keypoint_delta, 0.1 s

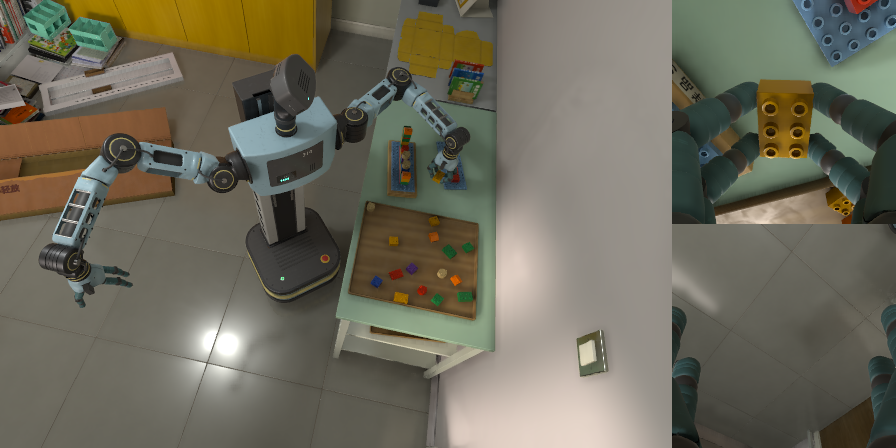R -618 1130 383, 0 100 0, 88 0 47, 112, tips 19 -66 131, 19 66 131, -19 66 131, -19 -66 131. L 488 1277 935, -1 100 -1, 83 0 -56, 25, tips 19 21 130, 19 -20 130, -19 -21 130, -19 20 130. Base. Camera 1358, 5 88 48, 100 -5 0

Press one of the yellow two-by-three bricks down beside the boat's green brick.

R500500500 L529499552492499516511499488t500477489i500537479m500537479r500463479 B500500500
